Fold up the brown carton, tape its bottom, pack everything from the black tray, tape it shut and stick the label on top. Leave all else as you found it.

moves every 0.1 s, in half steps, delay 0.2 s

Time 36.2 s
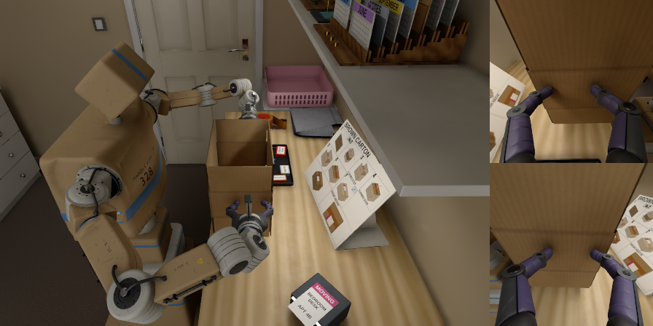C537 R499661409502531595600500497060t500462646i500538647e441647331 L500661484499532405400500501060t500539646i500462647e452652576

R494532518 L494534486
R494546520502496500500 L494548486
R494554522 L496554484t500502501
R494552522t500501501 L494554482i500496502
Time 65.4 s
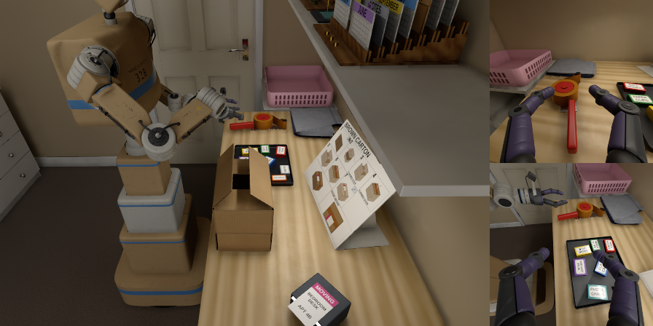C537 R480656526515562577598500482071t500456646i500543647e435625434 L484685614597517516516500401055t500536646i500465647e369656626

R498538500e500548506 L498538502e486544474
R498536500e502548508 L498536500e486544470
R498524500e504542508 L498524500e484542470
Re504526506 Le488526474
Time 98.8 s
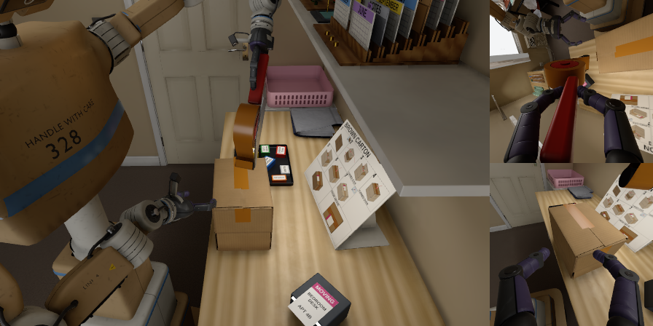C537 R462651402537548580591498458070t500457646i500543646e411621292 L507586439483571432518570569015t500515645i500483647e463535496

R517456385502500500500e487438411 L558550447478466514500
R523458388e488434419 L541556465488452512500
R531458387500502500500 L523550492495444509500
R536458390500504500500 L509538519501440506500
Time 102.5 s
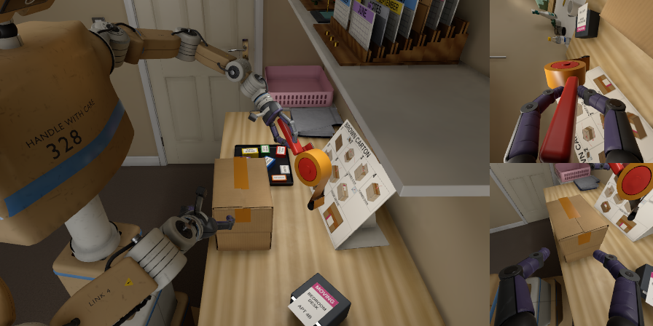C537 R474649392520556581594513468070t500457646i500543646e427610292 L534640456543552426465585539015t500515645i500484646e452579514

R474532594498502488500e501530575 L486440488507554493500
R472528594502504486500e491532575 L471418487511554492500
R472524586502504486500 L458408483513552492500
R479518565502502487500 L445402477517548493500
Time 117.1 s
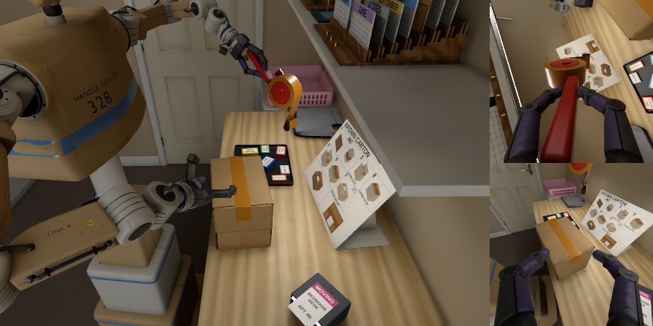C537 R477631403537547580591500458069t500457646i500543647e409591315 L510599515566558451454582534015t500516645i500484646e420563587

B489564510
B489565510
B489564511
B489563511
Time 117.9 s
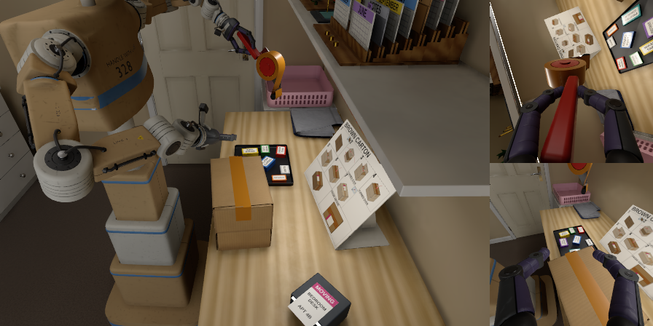C537 R475630463532547582593500463069t500457646i500543647e413591370 L502599576569558455452582531015t500516645i500484646e407563642

B492549508
B493545508
B493540507
B494535505
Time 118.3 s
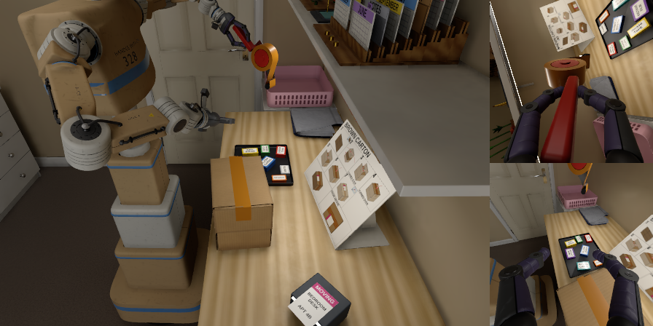C537 R474630487530547583594500466069t500457646i500543647e413591391 L497599601570557457451582530015t500516645i500484646e402563663

B495530504
B496525504
B497520504
B498513502
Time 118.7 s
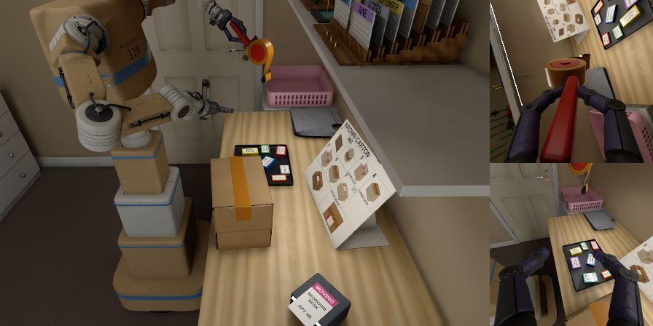C537 R472630503529547583594500467069t500457646i500543647e413590405 L494599617570558458451582529015t500516645i500484646e398563677

B499507501
hold
hold
hold
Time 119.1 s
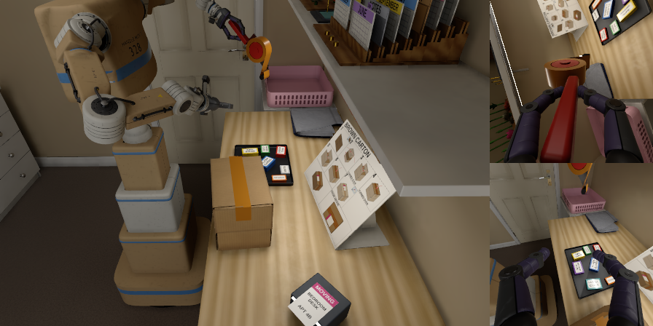C537 R472630508528547583595500468069t500457646i500543647e413590409 L493599623571558459450582529015t500516645i500484646e397563681

hold
hold
R498500500 L496498500i500539475
R498510498e498522504 L496508498e506516498
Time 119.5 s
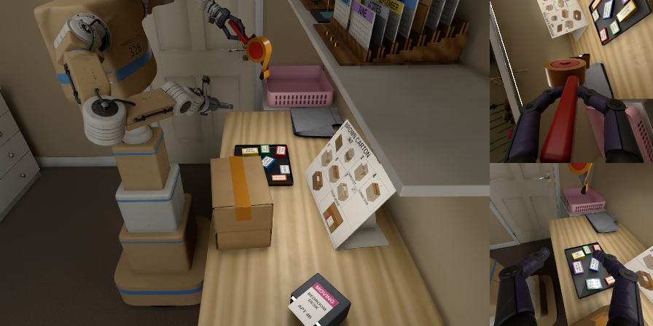C537 R472630508528547584595500468069t500457646i500543647e413591409 L493599622570558459450582529015t500516645i500484646e397563681

R498524496e496544506 L496520496e506534498
R496538496e496558506 L496534496e506548498
R498546498e496562508 L498542498e504552498
R498550500e496562510 L498548498e504548500
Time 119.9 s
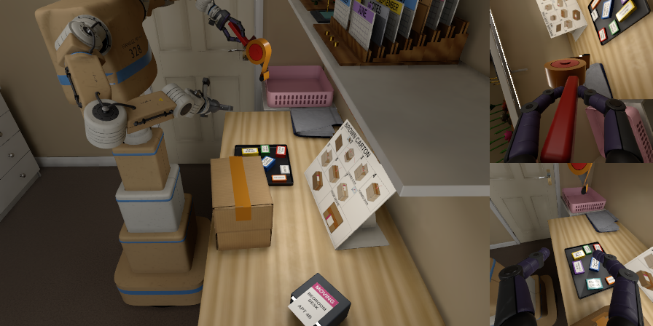C537 R472634508528547584595500468069t500457646i500543647e412598410 L493603622570558459450582529015t500516645i500484646e397569680

R498544500e498554508 L498542500e502544500
R496538498e500548504 L496534500e504542500
R496540498e500550504 L496536498e504546500
R498542498e500554506 L496538498e504548500
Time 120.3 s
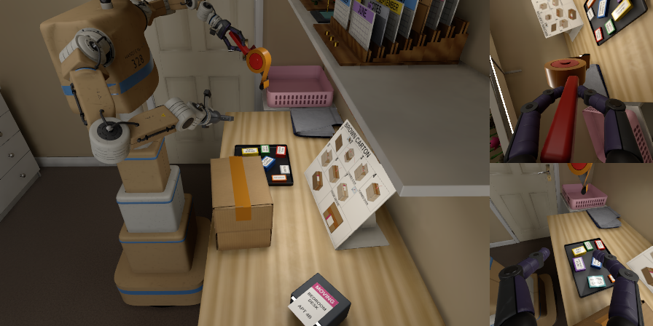C537 R472645508528547584595500468069t500457646i500543647e411610411 L493613622570558459450582529015t500516645i500484646e397578680

R498540498e500552506 L496538498e504546500
R498538498e500550504 L496536498e504544500
R496538498e500550504 L496536498e504546500
R498538500e500552506 L498536498e506548498
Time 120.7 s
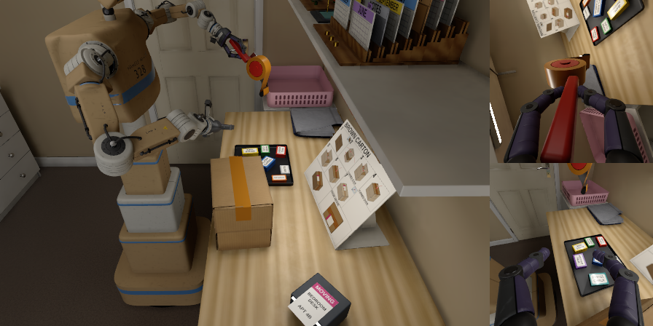C537 R472654508528547584595500468069t500457646i500543647e411621412 L493622622570558459450582529015t500516645i500484646e397588680

R498538500e500550506 L498536498e506546498
R498538498e500550506 L498534498e504544500
R498532498e500548506 L496528498e506544500
R496524498e502546504 L496520498e508542498
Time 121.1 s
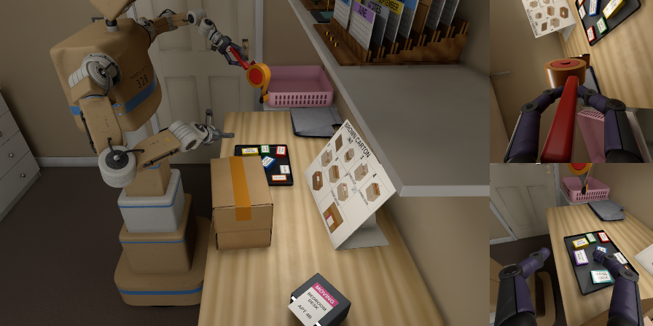C537 R472663508528547583595500468069t500457646i500543647e410631412 L493631622570558459450582529015t500516645i500484646e397598680

Re502528504 L498504498
hold
hold
L496498498
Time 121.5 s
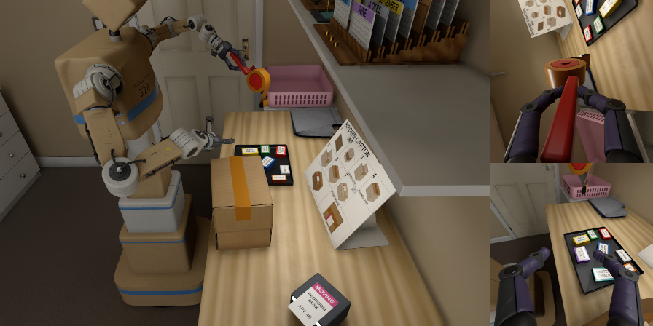C537 R472667508528547584595500468069t500457646i500543647e410637413 L493635622570558459450582529015t500516645i500484646e398603680

hold
L498498498
L506506498
L518522500
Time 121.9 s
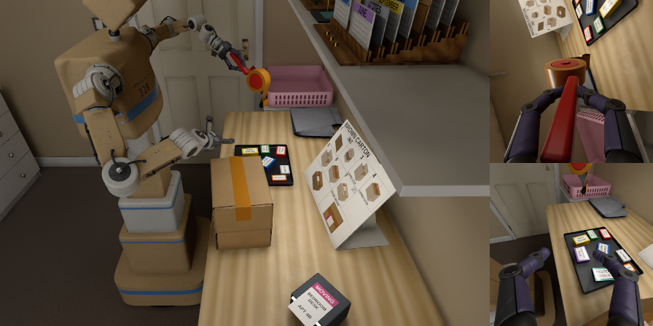C537 R472667508528547584595500468069t500457646i500543647e410637413 L493635622571558459450582529015t500516645i500484646e397603680

L536546502500498496500
L550568502502496496500
L560582502502494496500
L562586502502494496500
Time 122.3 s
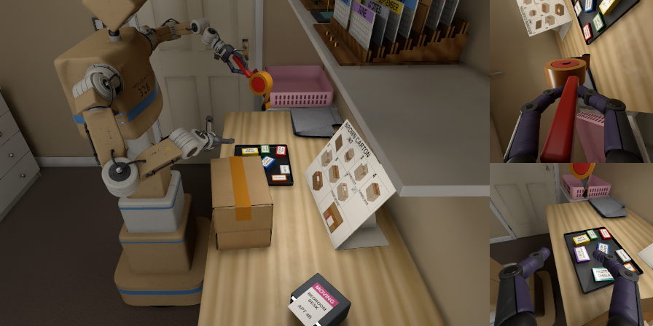C537 R472667508528547583595500468069t500457646i500543647e410637413 L499643622571557459451582529015t500516645i500484646e403610678

L556588502502494494500
L544584500500492494500
L520576498494482494500
L498560496488472492500
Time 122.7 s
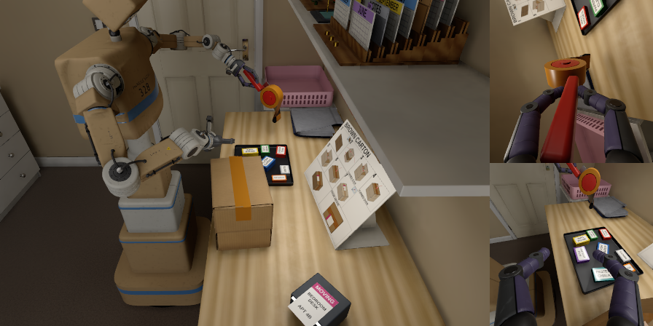C537 R472667508528547583595500468069t500457646i500543647e410637413 L511662623573557463451582529015t500516645i500484646e410622672

L478544494484464490500
L472532492478460488500
L472526492474460488500
L476522492470460490500
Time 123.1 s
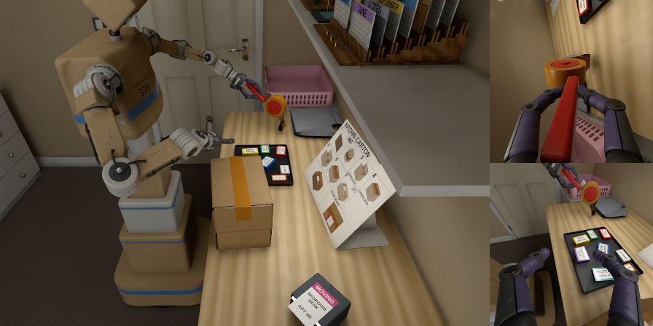C537 R472667508528547583595500468069t500457646i500543647e410637413 L511675623582551474450586511015t500516645i500484646e405631670

L478520492468460492500
L478518492466462492500
R498498500 L478518492466464490500
L480520492464464488500
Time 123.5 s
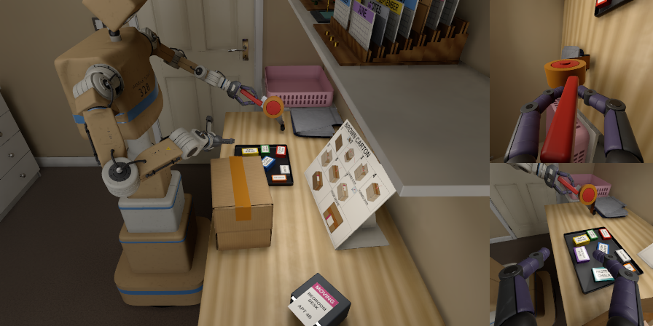C537 R472667508528547584595500468069t500457646i500543647e410637413 L507681622589544489455586479015t500516645i500484646e399642666

L480522492464466488500
L480524490464466488500t500476488i500539474
L480526490462468486500e482550442
L482528490462470484500
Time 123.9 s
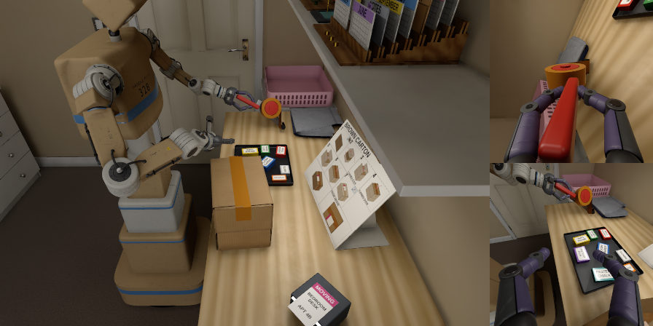C537 R472667508528547583595500468069t500457646i500543647e410637413 L503687621593537503471577443015t500516645i500484646e394654656

L484530492462474484500
L482536492458476484500
L484536492458480482500
L486538492458482482500
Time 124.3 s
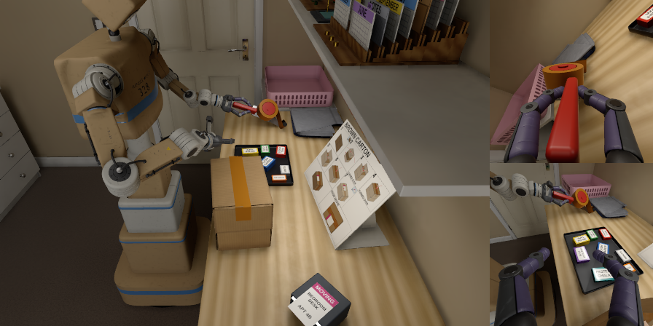C537 R472667508528547584595500468069t500457646i500543647e410637413 L500692619595531511489562422015t500516645i500484646e389662645

L486540494460486482500
L488540494460490482500i500537476
L490540496462492484500
L494536498466496484500
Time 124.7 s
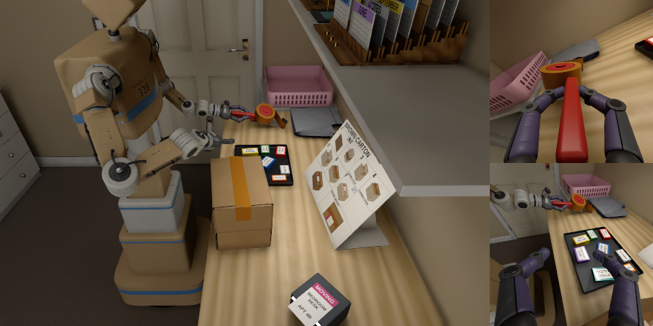C537 R472667508528547584595500468069t500457646i500543647e410637413 L497701618596522514506535406015t500517646i500485645e386667635

L494534500470498486500
L494530500474498488500
L494522500480500490500
L496514498486500494500
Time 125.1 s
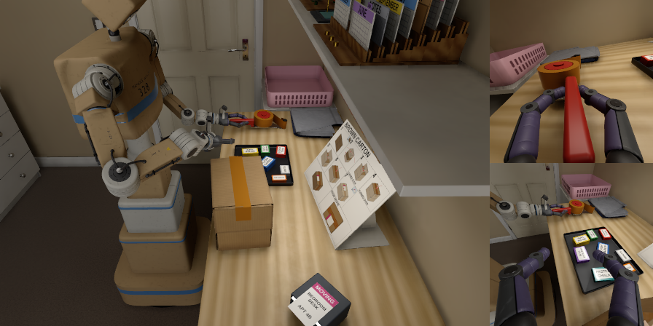C537 R472667508528547584595500468069t500457646i500543647e410637413 L496710618598514513512507401015t500517646i500486645e386669628

L498504500t500473487i500536478
hold
L498498502500500500500
hold
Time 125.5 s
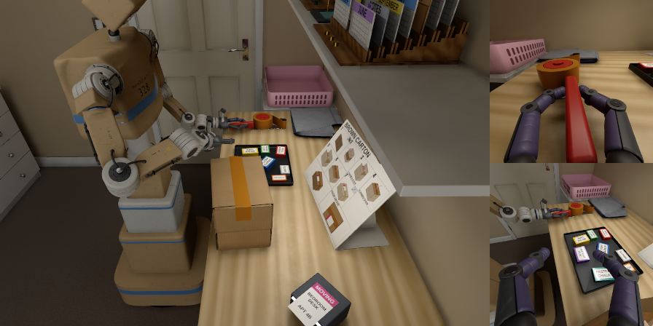C537 R472667508528547584595500468069t500457646i500543647e410637413 L496712617598512512512500401015t500517646i500486644e386669626

hold
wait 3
L500498504
Li500535479
hold
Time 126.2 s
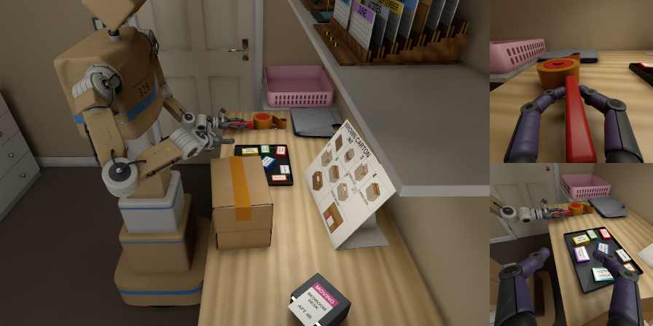C537 R472667508528547584595500468069t500457646i500543647e410637413 L496712618599512512512500401015t500517646i500486645e386669626

hold
Lt500484494i500521491
Lt500498500i500502500
Lt500502500i500498500
Lt500503500i500497500
Lt500509499i500491500
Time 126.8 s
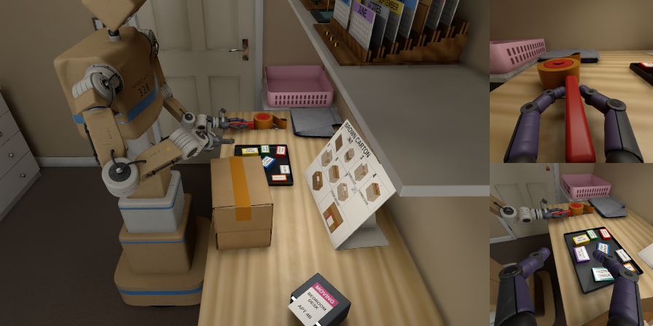C537 R472667508528547584595500468069t500457646i500543647e410637413 L496712618598513512512500401019t500519647i500484645e386669626

Lt500513499i500485501
Lt500509499i500488501
hold
hold
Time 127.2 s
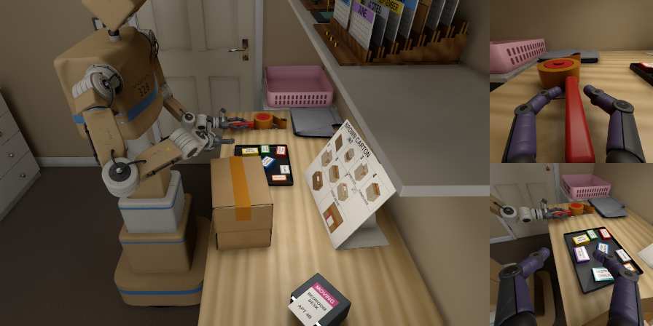C537 R472667508528547584595500468069t500457646i500543647e410637413 L496712618599512512512500401043t500531646i500472646e386669626

Lt500499500
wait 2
R508486494506498492500t500503500i500496500 L486490500500496496500t500508500i500492500
R518470488512494484500t500512499i500482498 L474476498500492494500e484502498
R532452478522488470500t500505500i500493500 L466452494502492496500
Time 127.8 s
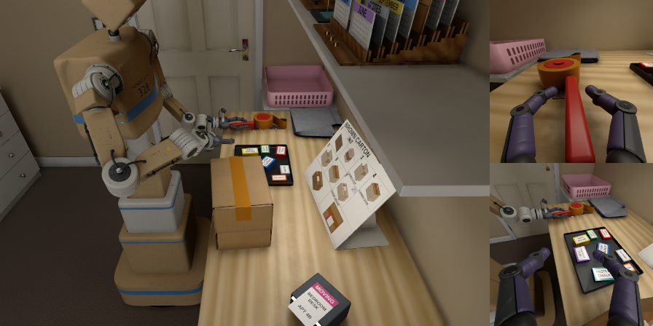C537 R473666507529545584595499468068t500457646i500542647e410637413 L495712618598512513513500401048t500533646i500468646e385669626

R544436470530484458500t500515498i500479496 L464428490504494496500
R546432466532482450500t500497501i500506501 L474412480512502490500
R544434466530482444500 L490408472522510480500
R540442470528482440500t500492501 L504412464532518468500
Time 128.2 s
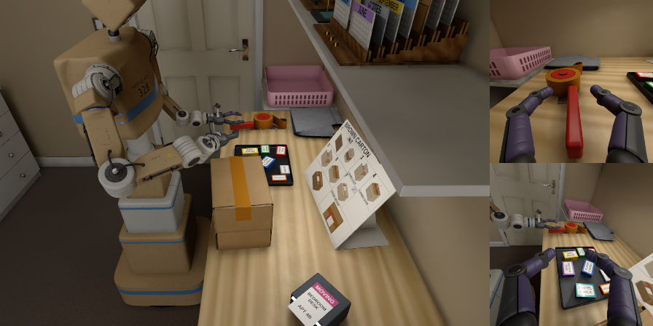C537 R481654501528521594595477476040t500470645i500526645e409637412 L489698615598507516516504401060t500539646i500462646e378668630

R534448472524482438500 L510416458540524456500
R526456476518482436500 L512418450544526452500
R518466480514482436500 L508420448546526452500e548494518
R512474484511482434500 L504422446548524452500
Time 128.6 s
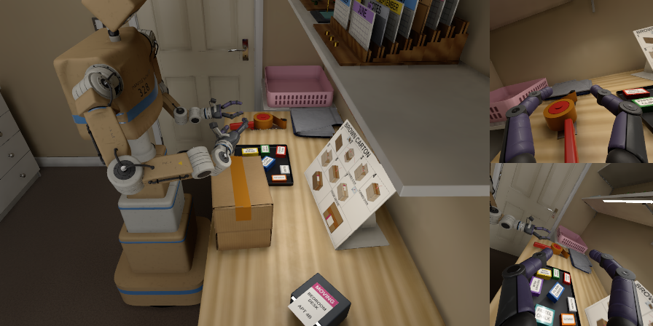C537 R488643495518494598579442482059t500462646i500537647e417635415 L490680606598479500506526404060t500539646i500462646e382668633

R510480490507482434500 L500428448548522454500
R506486494503482434500 L498432448548522454500
R504490496500484434500 L494436448550522454500
R500494500498486434500 L492442452550520456500
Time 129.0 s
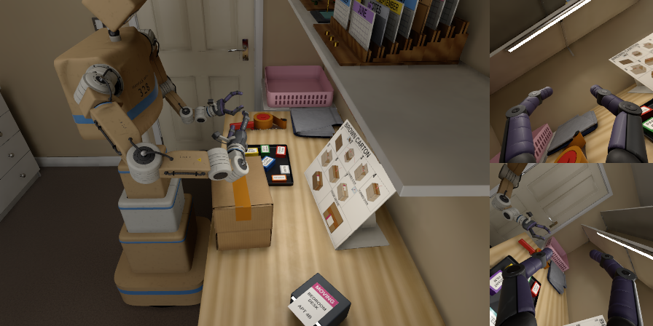C537 R491639492497484599540410486059t500462646i500537647e430627421 L490663592581451469506560420060t500539646i500462646e392665638

R498496504497486432500 L490446454550518456500
R496498506497488432500 L490450456550518454500
R496498506497490432500 L490456460550520454500
R494500506495492434500 L490464466550520454500
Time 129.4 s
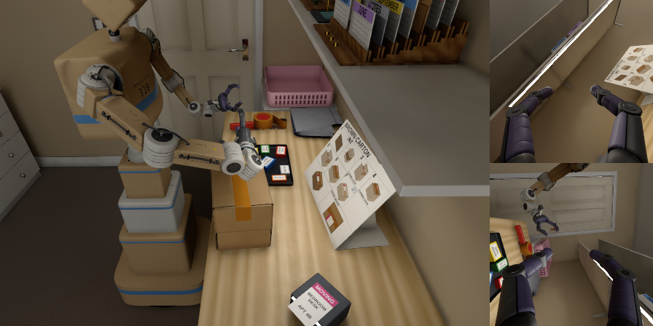C537 R491639492483489598500401489059t500462646i500537647e439619427 L488653583562444445518579441060t500539646i500462646e402659645

R490500506495492434500 L490470472550518454500
R488500506495496434500 L492476480550518456500
R486498506495498432500 L494478486552520454500
R484498504493500432500 L498482496552520456500
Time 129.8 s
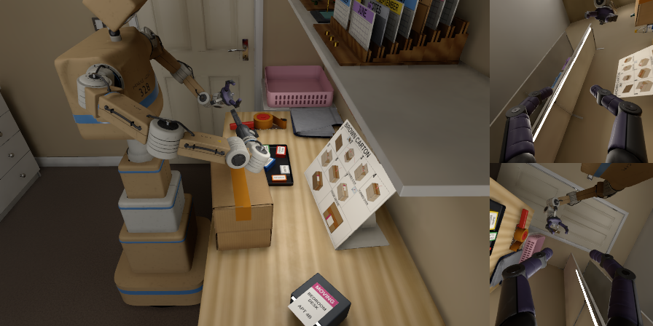C537 R489640493476503597453412491059t500462646i500538647e440613427 L486648576536452420540585467060t500539646i500462646e414648653

R484498504493500434500 L500484504550520456500
R482498504494502436500 L500484512550520456500
R482498502494504442500 L500484518550520456500
R484498500494504454500 L498480524550520454500
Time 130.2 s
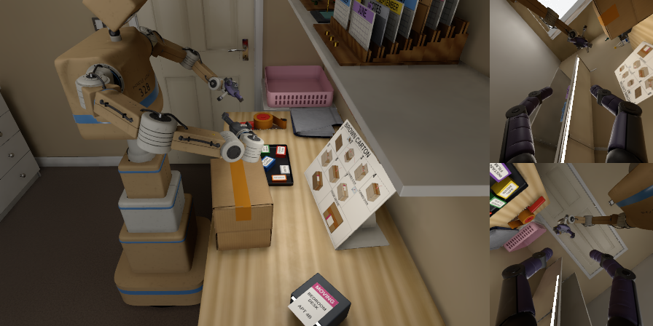C537 R487640494481518597417444494059t500462646i500538647e437604420 L485646575512476404563577488060t500539646i500462646e424631660

R490498500496502470500 L494480526548518454500
R494498500 L490478528544516452500e522390512
R496498500500500496500 L486476526540514454500
L484480518530510464500
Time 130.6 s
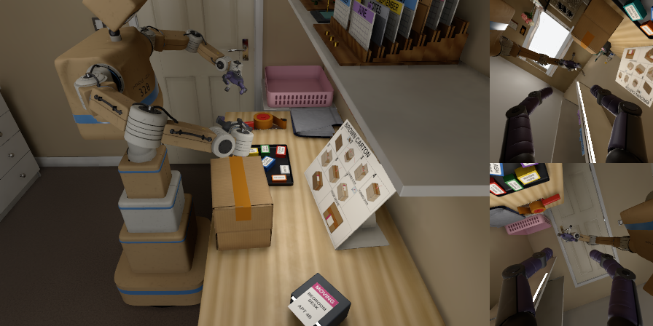C537 R485641494488524596406466497059t500462646i500538647e433599416 L484643581496508400585552501060t500539646i500462646e430609664

L486486512520508476500
L490492506510504488500
hold
hold
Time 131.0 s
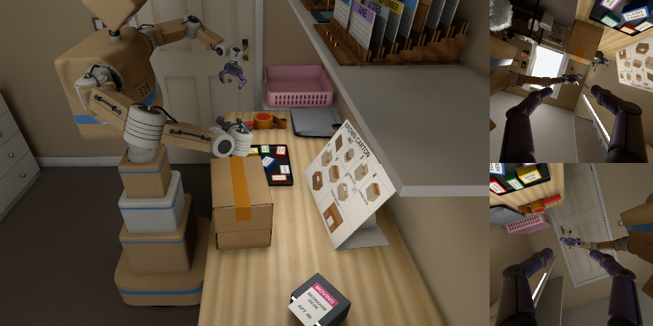C537 R485641494488524596406466497059t500462646i500538647e433599416 L482641584495524403594534503060t500539646i500462646e429597666

hold
hold
R496496500 L498496498
R498496502 L496494496
hold
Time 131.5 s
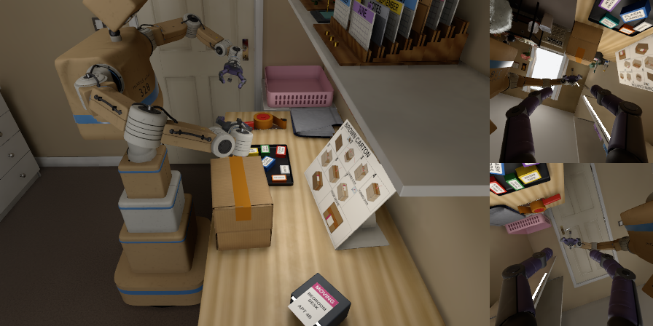C537 R485641494488524596406465496059t500462646i500538647e433599416 L482641584494524403594534503060t500539646i500462646e429597666

hold
hold
B500498500
B500491501
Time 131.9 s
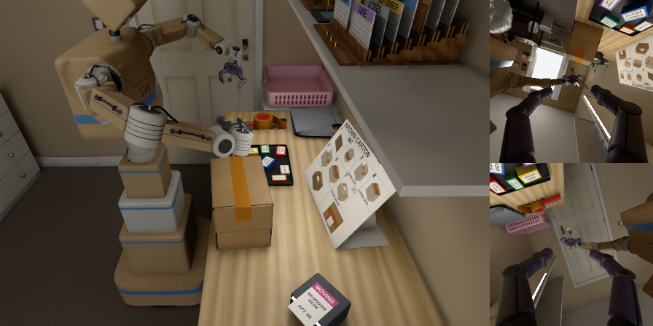C537 R485641495488524596406465497059t500462646i500538647e433599416 L482641583494524403594534503060t500539646i500462646e429596666

B501481503
R496498494 B502471504
B502461504
B502453505
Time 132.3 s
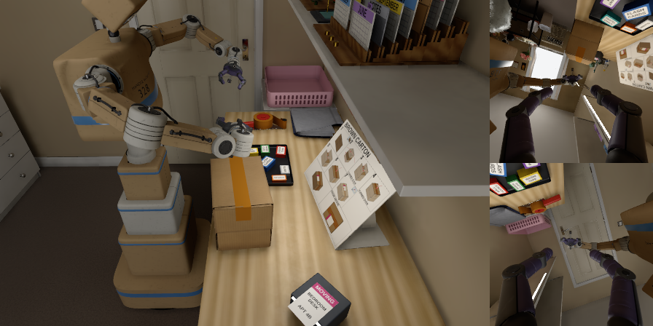C537 R486641489487524596406466496059t500462646i500538647e434599409 L482641578495524403594535504060t500539646i500462646e428596659

B503445507
B504438508
B504435507
B504431507
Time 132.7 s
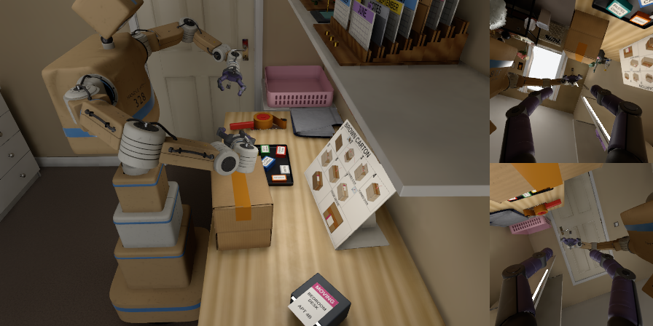C537 R488641468485524596406466494059t500462646i500538647e438599388 L482641557497524403594534506060t500539646i500462646e427596638

B504430508
B504429509
B504431508
B503435507
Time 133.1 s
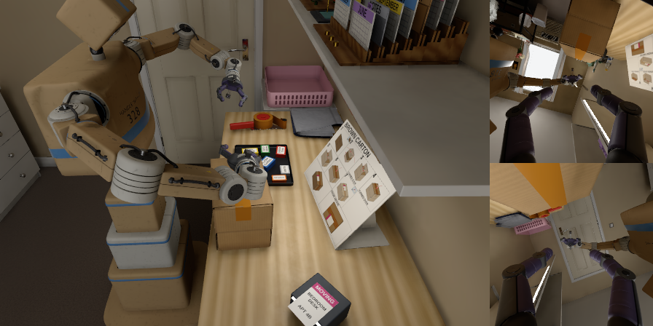C537 R491641441483524596407465492059t500462646i500538647e443599360 L483641530499524403594535508060t500539646i500462646e426596609

B503440507
B503446506
B503453506
B502463505
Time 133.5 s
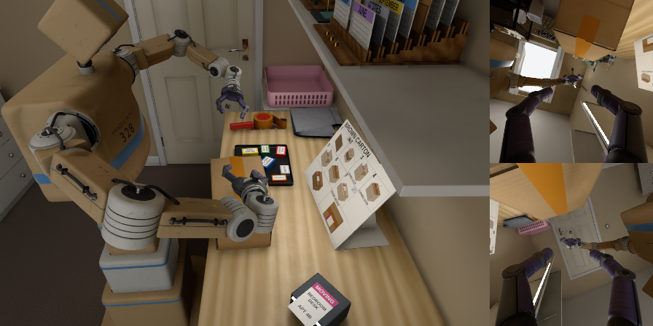C537 R494641418481524595407466490059t500462646i500538647e448599336 L485641506501524403593534510060t500539646i500462646e426596585

B501472503
B500482502
hold
hold
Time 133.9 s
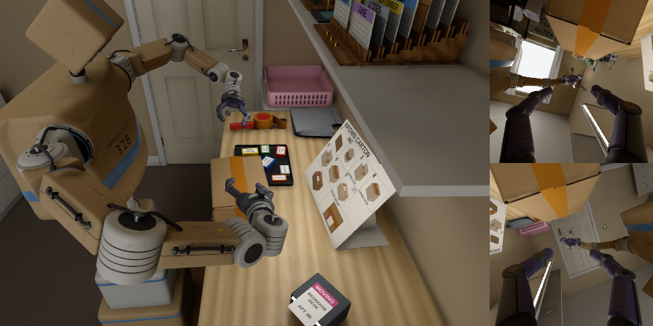C537 R496641406480524595407465489059t500462646i500538647e451599324 L485641494502524403593535511060t500539646i500462646e426597573

hold
hold
hold
hold
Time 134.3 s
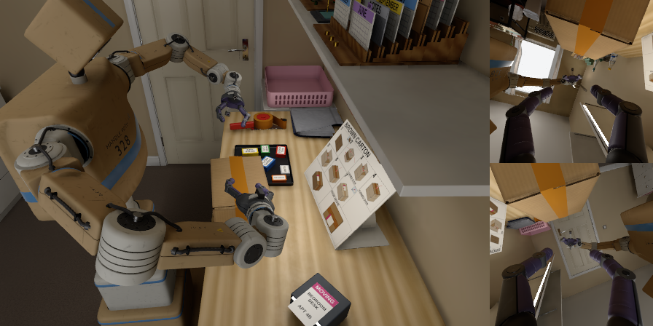C537 R496641407480524595407465489059t500462646i500538647e451599324 L485641495502524403593535511060t500539646i500462646e426596572

hold
hold
hold
R498508500e502518502 L498508500e500522500
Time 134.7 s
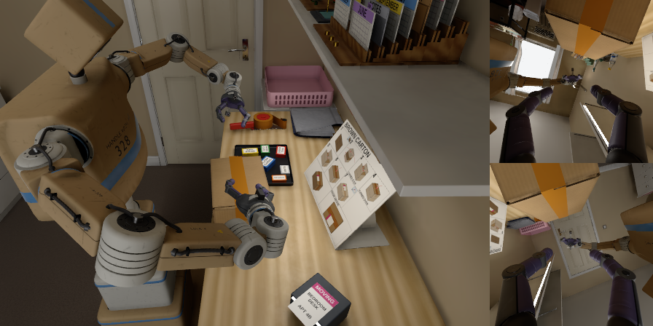C537 R496641406480524595407465489059t500462646i500538647e451599324 L485641494502524403593534511060t500539646i500462646e426596573

R498524500e500538500 L498524498e496548504
R496540500e500558500 L496540500e496572504
R496548500e502564500 L496550500e498578502
R498552500e504564504 L498552500e500576500
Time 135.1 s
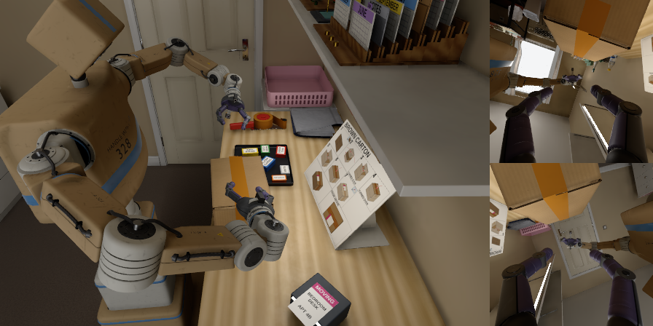C537 R496646407480524595407465489059t500462646i500538647e450606323 L485646494502524403593534511060t500539646i500462646e425605574

R498550500e506562504 L498550500e502572498
R498540500e504556504 L496540500e502566498
R496524498e504544502 L496524500e502554498
Le502534496
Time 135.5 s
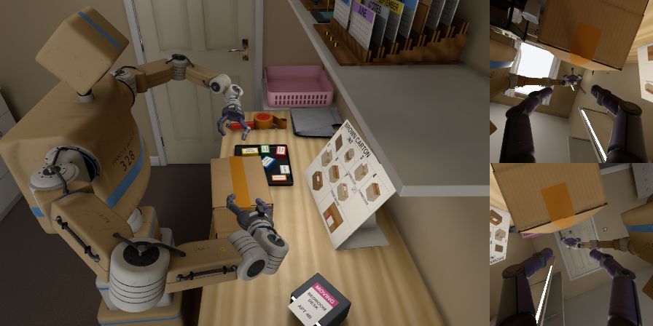C537 R496657407480524595407465489059t500462646i500538647e450618323 L485657495502524403593534511060t500539646i500462646e424620574

hold
hold
R498500502
hold
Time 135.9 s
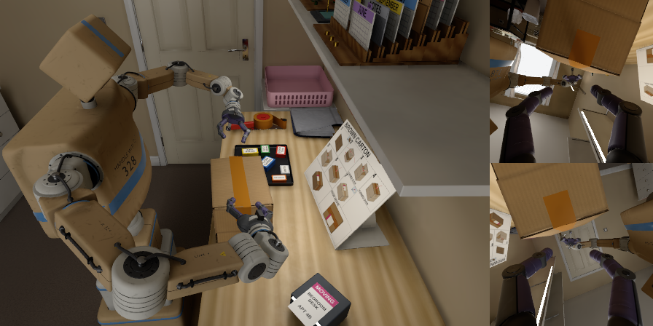C537 R496658406480524595407466489059t500462646i500538647e450621323 L485658495502524403593534511060t500539646i500462646e423624574

R496500500500502500500 L496500502500498500500
R492504495502506502500 L487502515496490500500
R489510489506510504500 L474508532490480499500
R485518483513516511500 L460518555480470501500
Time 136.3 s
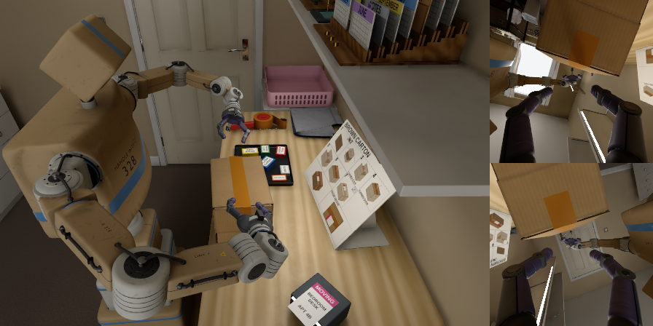C537 R496659406481524595407465491059t500462646i500538647e449622322 L485658496505523403593535513060t500539646i500462646e421625575

R484532477523518518500 L457530569470470504500
R484546471532512522500 L467544568457484507500
R490556469538504525500 L480562555455504507500
R494560475537494519500 L498580526466524500500
